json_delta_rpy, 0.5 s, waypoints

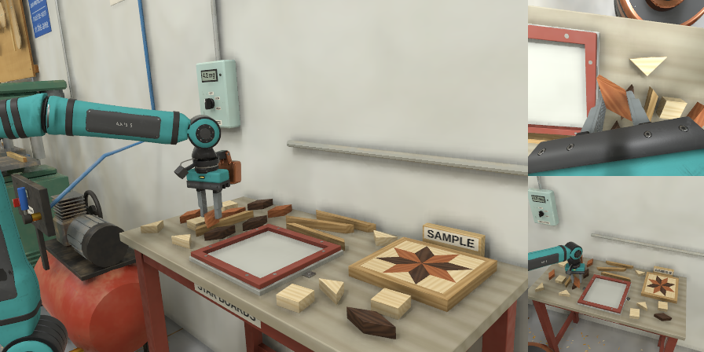R 554 -16 941, -1 1 -100, -69 72 1, 37. Camera 397 -1138 1291, 26 94 -22, 96 -29 -7

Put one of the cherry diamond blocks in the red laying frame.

{"arm": {"position": {"x": 92.3, "y": -92.4, "z": -12.1}, "rotation": {"roll": -0.3, "pitch": -0.4, "yaw": 23.9}, "grip": 0.25}}
